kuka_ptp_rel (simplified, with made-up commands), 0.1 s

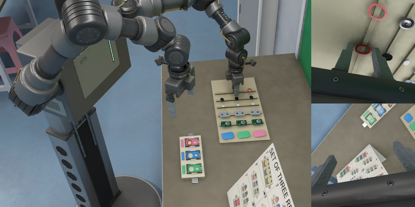R joints 143 -8 -131 102 -32 43 -157, 457 8 421, 0 0 -100, 0 100 0, 110. L joints 72 65 -112 85 -51 -4 -34, 419 544 28, 0 0 -100, 60 -80 0, 37. Torso joints 843. Camera 986 -834 1349, -44 59 -68, 85 52 -11

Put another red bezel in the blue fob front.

L: PTP_REL {A1 -0.03, A2 -0.04, A3 0.00, A4 -0.10, A5 0.03, A6 0.06, A7 -0.04}
L: GRIP(26.7)
